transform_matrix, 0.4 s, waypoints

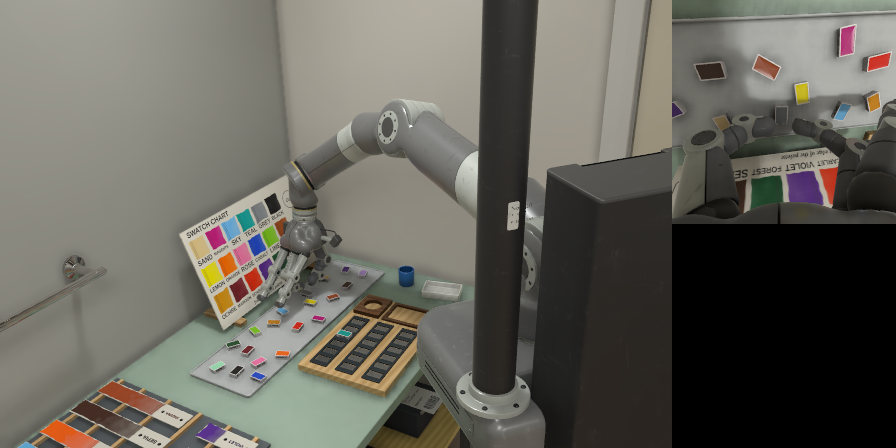R 741 219 34, -7 8 -99, -57 81 11, 20, tips 0 -23 158, 30 124 157, 0 20 160, -30 122 160. Base. Camera -659 500 843, 88 -23 -41, -28 -96 -6
matrix: -0.817 -0.573 -0.069 0.741 -0.577 0.813 0.081 0.219 0.010 0.106 -0.994 0.034; gripper: 0.020; thumb: 0.000 -0.023 0.158; index: 0.030 0.124 0.157; middle: 0.000 0.020 0.160; ring: -0.030 0.122 0.160
base: 0.000 0.000 0.000

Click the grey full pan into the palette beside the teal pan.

matrix: -0.816 -0.575 -0.058 0.741 -0.578 0.811 0.087 0.220 -0.003 0.105 -0.994 0.013; thumb: 0.000 -0.022 0.157; index: 0.030 0.125 0.157; ring: -0.030 0.123 0.158
